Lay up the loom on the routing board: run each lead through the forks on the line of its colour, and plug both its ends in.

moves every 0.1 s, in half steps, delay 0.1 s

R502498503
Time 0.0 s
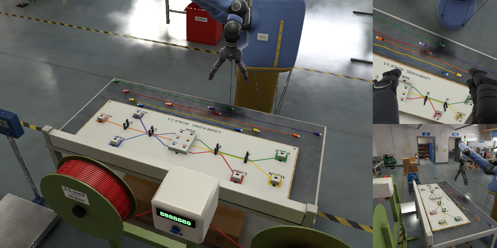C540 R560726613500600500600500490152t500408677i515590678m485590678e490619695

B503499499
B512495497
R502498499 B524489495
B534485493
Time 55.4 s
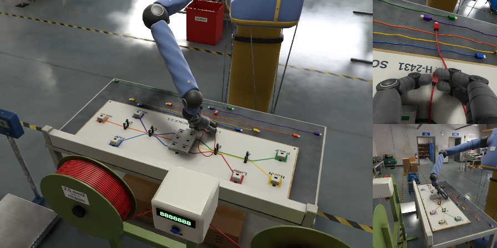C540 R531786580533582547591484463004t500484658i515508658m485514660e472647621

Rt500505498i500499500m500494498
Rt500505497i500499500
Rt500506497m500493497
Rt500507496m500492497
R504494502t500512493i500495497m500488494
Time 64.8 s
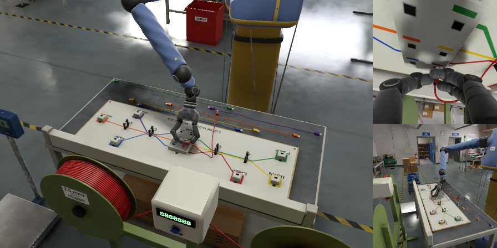C540 R502776543482577439597505478000t500487660i515499656m485515662e446638650

hold
hold
R502498503
R502492503500500500500
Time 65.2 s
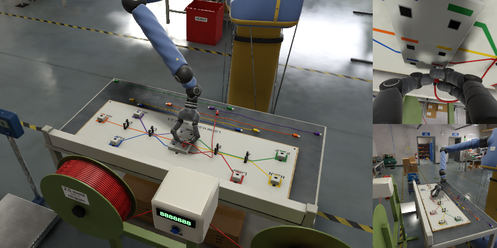C540 R502776543481577440597505475000t500487660i515499656m485515662e446639650

R500484503502500496500
R497476502504500492500t500517489i500494495
R494472502508502487500t500514492i500496497m500478486
R491474504511504482500t500511495i500499499m500480488e484478519
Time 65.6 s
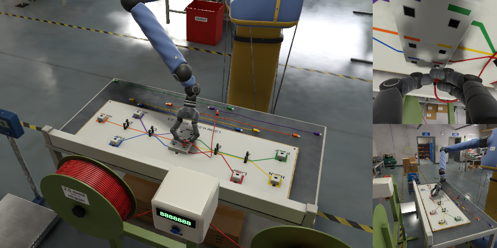C540 R501774543483579441597502475000t500487660i515499656m485515662e445637652

R491478504512504479500t500509495i500500499m500481488e486478518
R491482504512502479500t500512493i500498498m500480487e489482515
R492486503510502483500t500514492i500496497m500478486
R496490501507502490500t500515491i500494496m500477485
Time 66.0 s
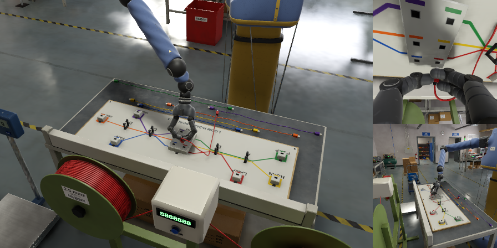C540 R499770544494585448596490473000t500487661i515500657m485515662e442633656

R501494502t500512493i500497498m500479487
Rt500509496i500500499m500482489
hold
R501496502
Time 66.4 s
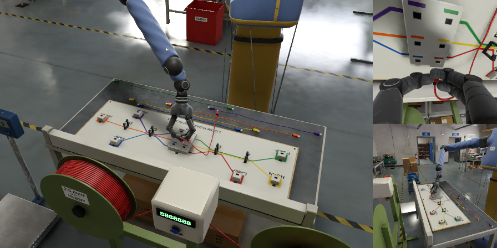C540 R499769545497587451595487472000t500487661i515499657m485515662e441632657

Ri500499500
hold
hold
R506502501
R509510499499500498500
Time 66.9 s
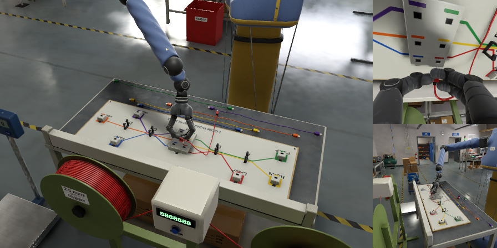C540 R498769545497587451595487472000t500487661i515500657m485515662e441632657

R512518496498500497500
R512522496498502497500
R513518498
R510512500
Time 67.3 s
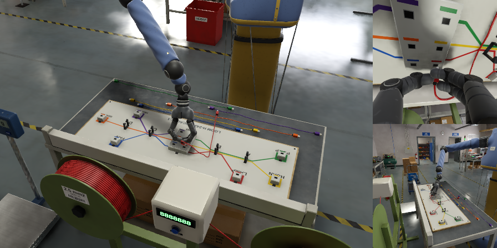C540 R501774543499587450594485471000t500487661i515500657m485515662e442635656

R506504501499500498500
hold
hold
hold
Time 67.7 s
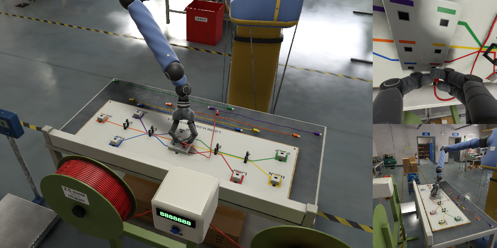C540 R501775543499586450594484471000t500487661i515500657m485515662e443636655

hold
R502498499
R500502497499502498500
R499502498
R502496503500500500500t500510494i500499498m500481488
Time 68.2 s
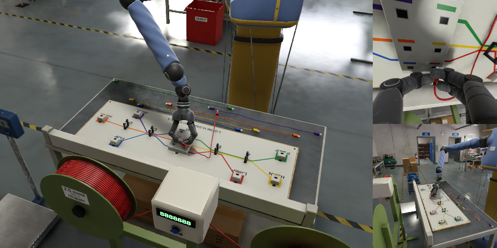C540 R501776543499586449594483470000t500487661i515500657m485515662e443637655

Rt500511494i500498498
hold
hold
hold
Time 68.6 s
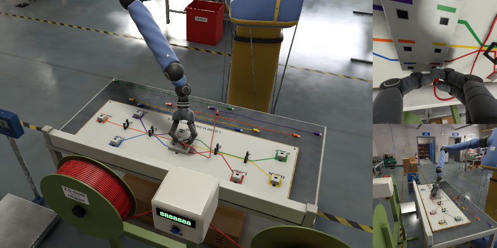C540 R501776543500586449594483470000t500487661i515500657m485515662e443637655

hold
R498498501500502497500t500509495i500499499m500482489
R494498499
R493498500
R494498499498502501500
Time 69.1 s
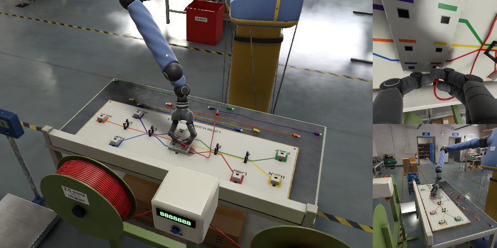C540 R500776543500586450594482470000t500487661i515500657m485515662e443637656

R501500502495504511500
R508500504494506519500
R511498505493500517500t500510494
R508498501493490515500t500512493i500497498m500480487
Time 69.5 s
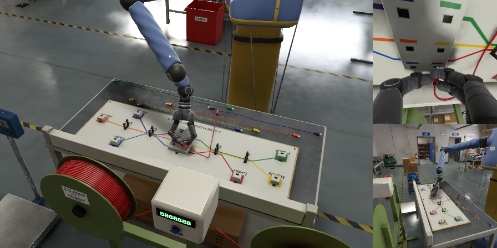C540 R500776543492584447594489468000t500487661i515500657m485515662e444638654

R507500503495484514500
R507498503494488512500t500509495i500499499m500482489
R508498504491500511500t500511494i500498499m500481488
R509500506490512510500t500513493i500497498m500479487
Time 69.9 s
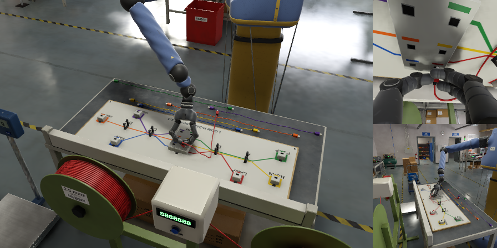C540 R501776543488581442597497476000t500487661i515500657m485515662e444638654

R509502506492506506500t500511494i500498499m500481488e509508489
R506504505495496504500t500513493i500497498m500479487e502502499
R504504505497494502500t500515491i500495497m500478486
Rt500517490i500494496m500476485
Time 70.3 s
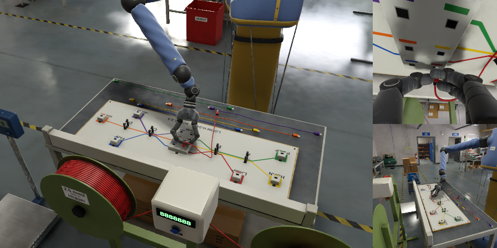C540 R502776543484577439597500474000t500487661i515499657m485515662e445639653

Rt500518488i500493495m500475483
Rt500519487i500492494
R502502503503498500500
R501500502510488497500m500474483
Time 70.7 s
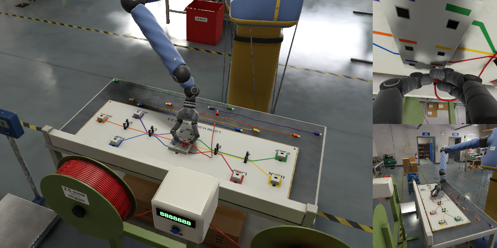C540 R502776543484577438597500475000t500487661i515498657m485515662e445640653

R500500500517480493500
R498498501513492491500
R498498501507508490500
R498500501506516491500
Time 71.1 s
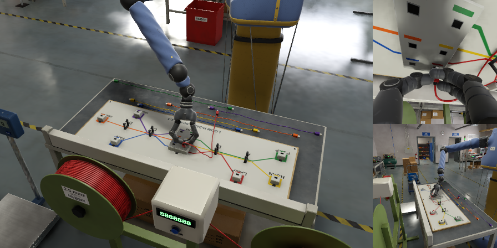C540 R501776543492583444598497481000t500487661i515498657m485515662e444637653

R500498500504518492500
R505498504500522503500t500517489i500494495m500475483e515508477
R507498507495524514500t500519488i500493495m500474483
R512498506495510516500t500517489i500494495m500476483
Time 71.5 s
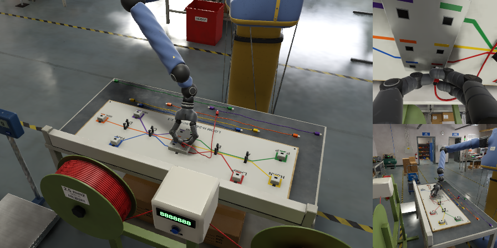C540 R501776543485583447594495467000t500487661i515498657m485515662e445638651

R511500505493494515500t500519487i500493494m500474482
R508502504494486512500
R506502505494482509500
R502502503493476500500t500519488
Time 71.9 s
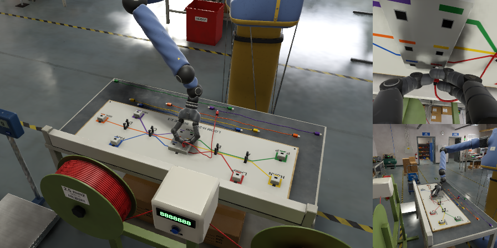C540 R502776543479579442596503471000t500487661i515498656m485515662e447639649

R498502501494476492500e480488530
R500502503497494492500
R502502503498516497500
hold
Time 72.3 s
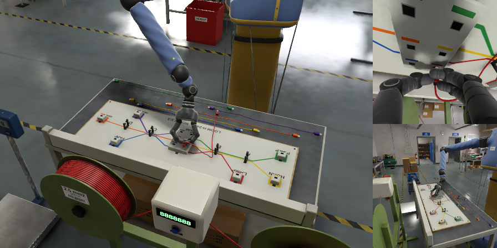C540 R502776543486577438598500478000t500487661i515498656m485515662e444637652

R504502502500506500500
hold
hold
R502498503
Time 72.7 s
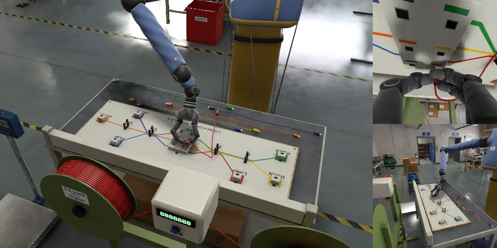C540 R502776543483577438596499473000t500487661i515498656m485515662e445638652

R502492503
R503478500
R502462499t500517489i500494495m500475483
R502444499t500514491i500496497m500477485e489470508
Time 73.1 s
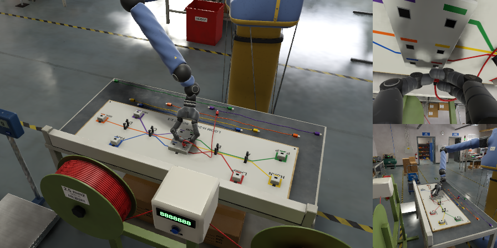C540 R502774543483577439596499473000t500487661i515498656m485515662e445638652

R503430500t500511494i500499499m500480487e484460512
R501424502502492499500t500509495i500500499m500481488
R500430500502482499500t500511493i500498498m500480487
R496446501500470497500t500514492i500496497m500478486
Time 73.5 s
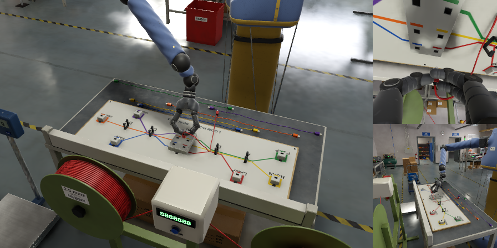C540 R502759543486577438597499477000t500487661i515499657m485515662e441630656

R497466502502460496500t500513492m500479486
R496482501504452495500m500478486e479474540
R496494501504446495500t500515490i500495496m500477484
R494496499502444496500t500517489i500494495m500475483
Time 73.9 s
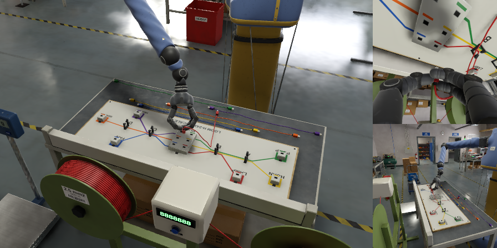C540 R501753543508579439600497508000t500487661i515499657m485515662e436624665

R494498502502444496500t500519487i500492494m500474482
R494496499504444495500
R494496499504442495500e508484480
R494496499504442495500t500519488
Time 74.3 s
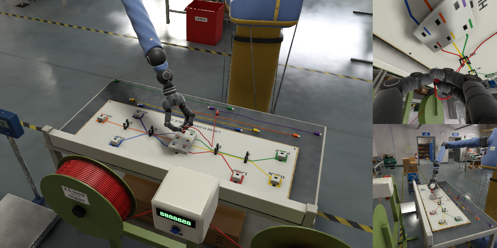C540 R500754543533579449588494548000t500487661i515498656m485515662e434621669

R496496498504444495500e515508467
R497498500504444495500
R497500500504444495500
R498498497503448498500
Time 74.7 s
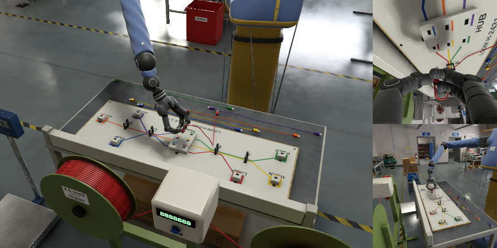C540 R499754544554579469560490580000t500487661i515498656m485515662e437620662

R499502498503452498500e541510423
R502510499503460498500
R502524499503470498500
R501536502503482500500
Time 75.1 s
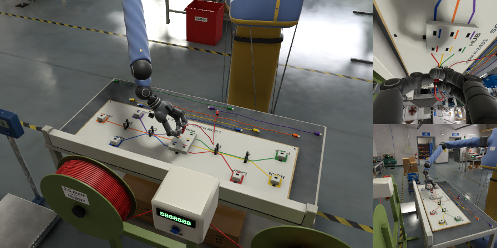C540 R499756544562578490531488594000t500487661i515498656m485515662e445620648

R501542502501492502500t500516490i500495496m500476484
R501540502t500513493i500498498m500478486
R502536503t500509495i500500499m500481488
R504526502
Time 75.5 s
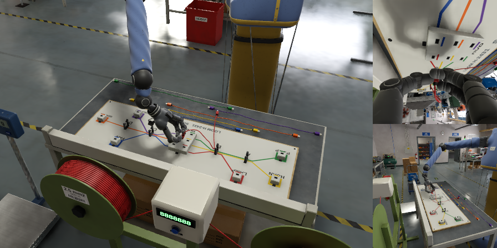C540 R499765543563578495525487596000t500487661i515499657m485515662e450625641

R504516502i500500499
hold
hold
hold
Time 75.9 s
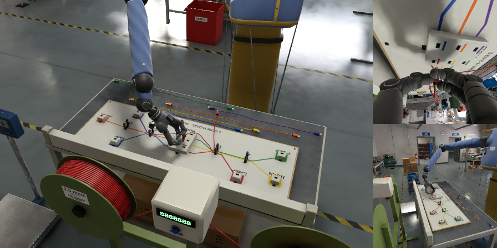C540 R499769543562578494525487596000t500487661i515500657m485515662e451628640

hold
hold
R503502500
R504510499502500499500
R509518499503502498500
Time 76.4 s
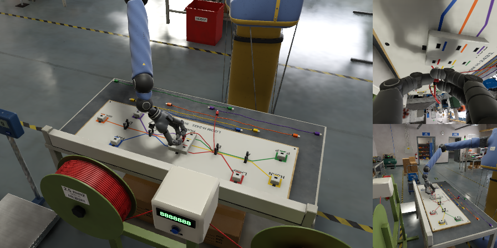C540 R499769543562578494525487596000t500487661i515500657m485515662e451628640

R512522499503502498500
R510520500503500498500
R507512500502500499500
hold
